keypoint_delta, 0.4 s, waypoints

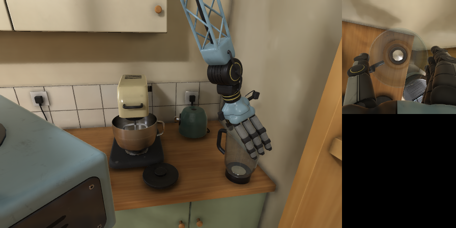R 281 364 638, 40 91 12, 29 -1 -96, 152, tips 0 -92 176, 30 90 178, 0 90 178, -30 90 178. Camera 1454, 0 39 92, 100 -1 0

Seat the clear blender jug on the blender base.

R500500500505500483495500517t500513500i500486500m500486500r500486500
